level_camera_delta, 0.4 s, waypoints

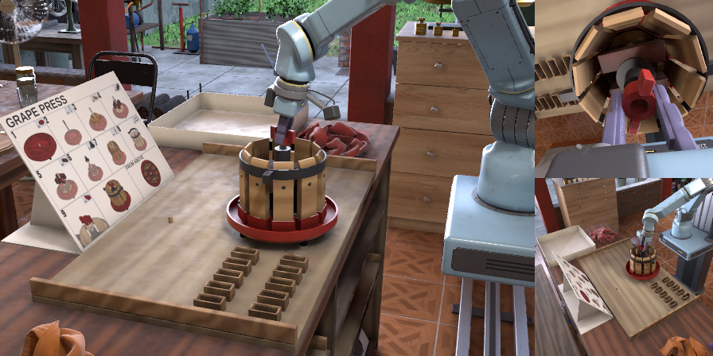R 25 406 1215, -20 98 6, 32 0 95, 29. Base. Camera 621, 0 37 93, 100 0 0

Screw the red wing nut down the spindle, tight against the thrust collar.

R490501509500605500471 B500499500
